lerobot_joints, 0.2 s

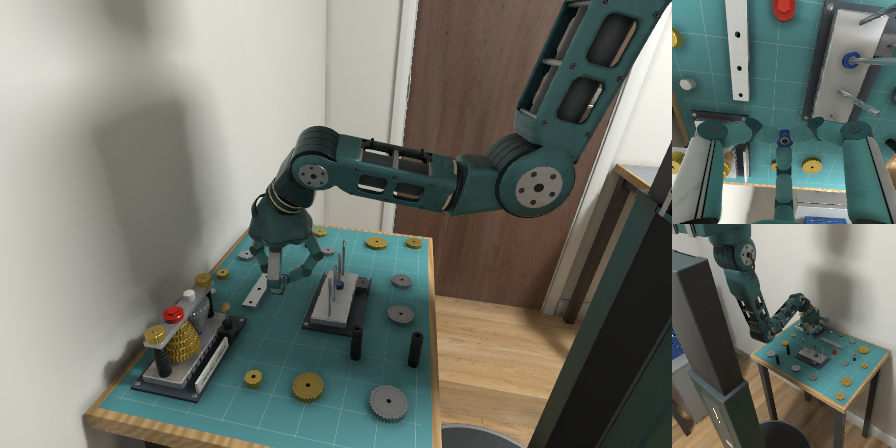R joints -8 4 96 -21 -65 -145, 464 15 78, 0 1 -100, -91 41 0, 14, tips 0 -15 135, 14 8 135, -13 7 135. Torso joints 805. Base. Camera 287 497 461, 16 -87 -47, -98 -20 3
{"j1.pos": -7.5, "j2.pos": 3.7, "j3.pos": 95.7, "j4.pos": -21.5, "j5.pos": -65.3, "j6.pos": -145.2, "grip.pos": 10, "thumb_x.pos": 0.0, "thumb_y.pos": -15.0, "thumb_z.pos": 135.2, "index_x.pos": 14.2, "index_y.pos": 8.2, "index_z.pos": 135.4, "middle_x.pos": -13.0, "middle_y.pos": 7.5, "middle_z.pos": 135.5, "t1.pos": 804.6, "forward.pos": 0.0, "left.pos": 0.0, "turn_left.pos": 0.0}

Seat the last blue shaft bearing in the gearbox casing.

{"j1.pos": -7.8, "j2.pos": 1.9, "j3.pos": 101.9, "j4.pos": -25.8, "j5.pos": -73.1, "j6.pos": -138.8, "grip.pos": 0, "thumb_x.pos": 0.0, "thumb_y.pos": -8.8, "thumb_z.pos": 131.2, "index_x.pos": 3.5, "index_y.pos": 2.4, "index_z.pos": 128.2, "middle_x.pos": -2.8, "middle_y.pos": 1.9, "middle_z.pos": 128.2, "t1.pos": 804.7, "forward.pos": 0.1, "left.pos": 0.0, "turn_left.pos": 0.0}
